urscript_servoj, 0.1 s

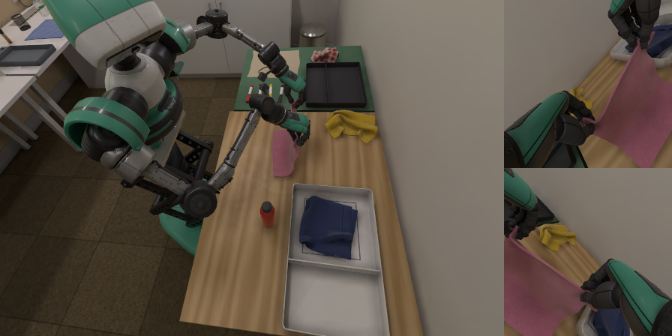R joints 52 14 -46 105 21 -91 37, 531 13 197, 5 1 -100, 96 27 5, 0, tips 14 39 126, 22 51 126, 3 51 126, -13 47 122, -27 49 110. L joints 65 68 -65 118 56 -57 35, 513 212 169, 4 -2 -100, -95 31 -5, 0, tips 15 -42 123, 21 -56 125, 4 -54 124, -13 -51 122, -27 -53 109. Torso joints 251. Base. Camera 532 -582 876, -17 55 -82, 98 15 -10
servoj([0.9032, 0.2494, -0.8049, 1.8277, 0.3664, -1.5867, 0.6392]) # right
rq_move(255) # right
set_thumb([0.014, 0.039, 0.126]) # right
set_index([0.022, 0.051, 0.126]) # right
set_middle([0.003, 0.051, 0.126]) # right
set_ring([-0.013, 0.047, 0.122]) # right
set_little([-0.027, 0.049, 0.110]) # right
servoj([1.1311, 1.1863, -1.1324, 2.0512, 0.9829, -0.9901, 0.6188]) # left
rq_move(255) # left
set_thumb([0.015, -0.042, 0.123]) # left
set_index([0.021, -0.056, 0.125]) # left
set_middle([0.004, -0.054, 0.124]) # left
set_ring([-0.013, -0.051, 0.122]) # left
set_little([-0.027, -0.053, 0.109]) # left
set_torso([0.251])
set_base([0.000, 0.000, 0.0000])

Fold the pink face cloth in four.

servoj([0.9129, 0.2316, -0.8072, 1.7392, 0.3604, -1.5287, 0.6197]) # right
set_thumb([0.016, 0.058, 0.119]) # right
set_index([0.020, 0.041, 0.122]) # right
set_middle([0.004, 0.046, 0.123]) # right
set_little([-0.027, 0.049, 0.109]) # right
servoj([1.1303, 1.1275, -1.1413, 1.9723, 0.9613, -0.9916, 0.6072]) # left
set_thumb([0.017, -0.050, 0.119]) # left
set_index([0.021, -0.050, 0.123]) # left
set_middle([0.004, -0.052, 0.123]) # left
set_base([0.000, 0.000, 0.0001])
